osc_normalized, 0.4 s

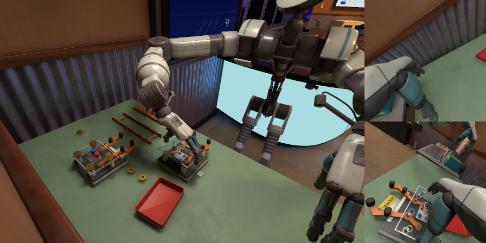R 694 -207 85, -5 2 -100, 11 99 1, 119, tips 21 -28 144, 30 143 146, 6 143 147. L 811 219 241, 1 0 -100, -100 0 -1, 119, tips 21 14 152, 30 -130 154, 6 -130 154. Base. Camera 1166 80 600, -70 -43 -56, -55 84 4

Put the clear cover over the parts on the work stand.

[-0.001, 0.000, -0.031, 0.000, 0.000, 0.000, -1.00, 0.001, -0.006, 0.000, -0.002, -0.007, 0.003, 0.003, -0.006, 0.001, 0.000, 0.000, 0.000, 0.000, 0.000, 0.000, -1.00, 0.000, 0.000, 0.000, 0.000, 0.000, 0.000, 0.000, 0.000, 0.000, 0.000, 0.000, 0.000]
